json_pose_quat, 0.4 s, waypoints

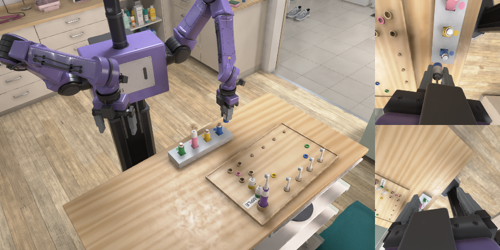R 475 -159 366, 0 0 -100, -57 -82 1, 94. L 367 325 142, -1 0 -100, -100 -5 1, 25. Base. Camera 1244 -270 1004, -69 32 -65, 46 89 -5
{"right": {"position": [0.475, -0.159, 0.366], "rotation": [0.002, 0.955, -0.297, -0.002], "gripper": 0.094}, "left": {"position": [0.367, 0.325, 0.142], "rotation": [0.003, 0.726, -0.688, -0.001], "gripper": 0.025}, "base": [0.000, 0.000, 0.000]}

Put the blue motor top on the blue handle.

{"right": {"rotation": [0.001, 0.955, -0.297, -0.001]}, "left": {"position": [0.347, 0.302, 0.130], "rotation": [0.000, 0.723, -0.691, 0.002], "gripper": 0.000}}
